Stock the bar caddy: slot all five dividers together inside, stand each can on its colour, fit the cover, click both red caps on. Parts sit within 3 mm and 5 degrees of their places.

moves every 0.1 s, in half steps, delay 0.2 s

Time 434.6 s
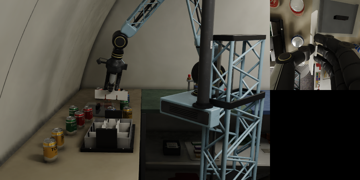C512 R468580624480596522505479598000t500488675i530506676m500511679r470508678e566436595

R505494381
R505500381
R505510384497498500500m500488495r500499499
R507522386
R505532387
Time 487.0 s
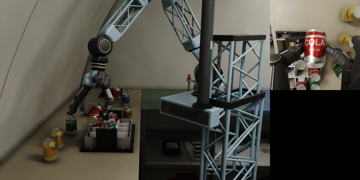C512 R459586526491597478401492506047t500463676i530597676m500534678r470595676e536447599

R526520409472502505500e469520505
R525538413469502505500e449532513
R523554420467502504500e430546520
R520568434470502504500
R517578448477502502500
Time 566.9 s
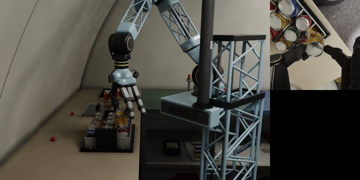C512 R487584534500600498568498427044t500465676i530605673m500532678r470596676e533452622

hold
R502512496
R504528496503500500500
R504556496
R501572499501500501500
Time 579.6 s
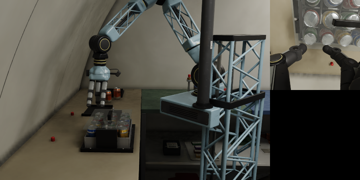C512 R456588582496600499498499400040t500467676i530624657m500530678r470625657e539452633

R436528595500498506500t500501500m500500501r500501499
R434528591501496507500t500506499i500498502m500491498r500501499e478538552
R437530591501498507500t500501500i500501499m500499500r500504496
R437532591498498507500t500503499i500501499m500497499r500503497
R437536591498498507500t500500501m500502501r500505496
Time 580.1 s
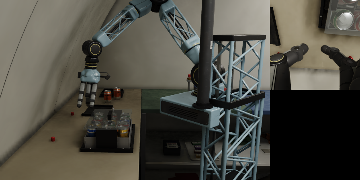C512 R439595605490600498501498400028t500472675i530623658m500523677r470621661e534460646

R437538591500498508500i500502498r500503497
R437536588501498507500r500504496
R437536588500498506500r500502498
R437536588498496507500
R439536589e479560550
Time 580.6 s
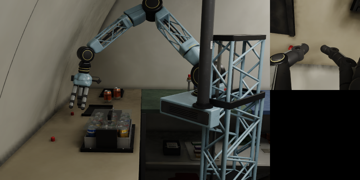C512 R423604628486599497502498400029t500472676i530623659m500524678r470624658e527472658

R440534588501498507500e481560546
R449530571501498507500
R465522550
R481508526
R493502510
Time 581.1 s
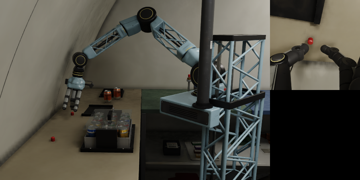C512 R409612648482598496505497400029t500472676i530623659m500524678r470625657e522487670

hold
hold
hold
R500502500
R499508499500500497500
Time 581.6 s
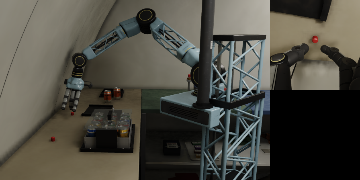C512 R407613651481598496505497400029t500472676i530623659m500524678r470625657e521490671

R499518499499500493500
R499532499499500490500
R497544500499500490500t500503499i500502498m500499500
R497540500499500493500t500506499m500495500
R500528500t500506500
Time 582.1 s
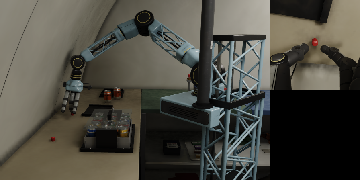C512 R407618651486599496505496400029t500472676i530623659m500524678r470625657e518493671

R501512501501500499500t500505500m500495500
Rt500504500m500495500
Rt500505500m500495500
Rm500495500
Rt500502499i500502498m500496498r500499501
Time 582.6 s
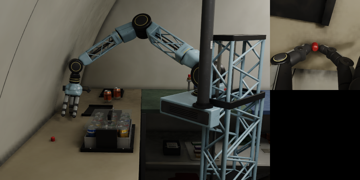C512 R407622651488599496505497400016t500479676i530622659m500518678r470625657e514497671

Rt500504498i500499500m500492496r500494505
Rt500507497i500495504m500488495r500493506
Ri500493506m500490496r500492506
Ri500494504m500490496r500492506
R504494496i500495503r500492506
R507480493499500501500i500495503r500492505
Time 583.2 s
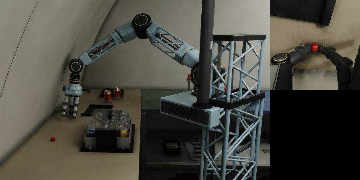C512 R407622651488599496505497400013t500480675i530614666m500516677r470618662e514497671

R522464482498502504500i500492505r500492505
R545450463498502504500i500492505r500492505
R565444446499502501500r500492505
R573442438497502497500i500496502r500492504e550430480
R575446437e550436480
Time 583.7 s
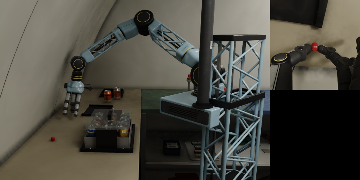C512 R411617647486599496504496400013t500480675i530604672m500516677r470606671e519490670

R575446437496502496500i500498501r500495502e550438477
R575444434497504497500i500498501r500496502e553436471
R576444435497504497500e554436467
R578452434e554438467
R581460431496502498500
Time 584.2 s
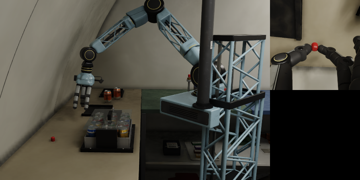C512 R429602631487599494502495400013t500480675i530600675m500516677r470596676e532472663

R584472428
R585482427496502498500
R586488428497504497500
R585490427
R584490428496502498500
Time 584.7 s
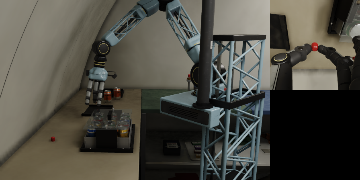C512 R450593614487599493500493400013t500480675i530599675m500516677r470594677e546457653

R582492430496502498500
R569496442
R550500457499502499500
R529502475
hold
